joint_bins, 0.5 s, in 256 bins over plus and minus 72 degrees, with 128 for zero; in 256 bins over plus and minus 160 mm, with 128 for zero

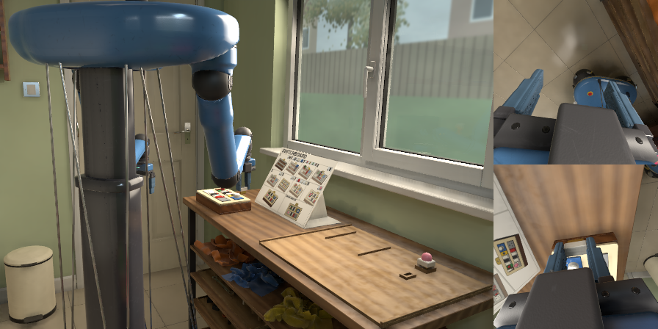R joints -10 24 91 0 -111 139, 577 -132 130, 8 1 -100, -77 64 -6, 33. L joints 16 20 87 0 -108 -16, 535 350 76, 0 0 -100, 0 -100 0, 94. Torso joints 681. Base. Camera -1013 -724 548, 92 34 -18, 34 -94 2

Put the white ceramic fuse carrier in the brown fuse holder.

112 156 80 127 141 143 0 128 128 128 128 128 128 255 128 128 128 128
